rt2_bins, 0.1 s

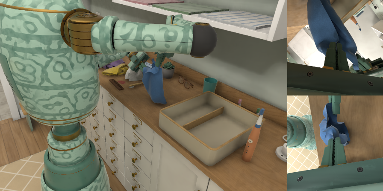R 427 -114 225, 0 42 -91, 100 7 4, 2. L 435 -22 145, -10 -95 -29, 55 -30 78, 2. Base. Camera -200 -851 600, 52 70 -49, 81 -58 3

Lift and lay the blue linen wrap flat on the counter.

0 128 128 128 128 128 128 252 128 130 129 128 128 128 250 128 128 128
